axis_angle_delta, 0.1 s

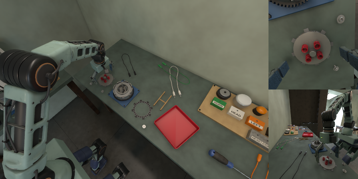R 534 306 35, -2 21 -98, -100 -2 1, 138. Base. Camera 316 -253 689, 35 41 -84, 66 -75 -9

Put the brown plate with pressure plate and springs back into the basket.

position: -0.1 -0.1 -0.7; rotation: 0.38 -0.17 -0.91 0.1
base: 0.0 0.0 0.0
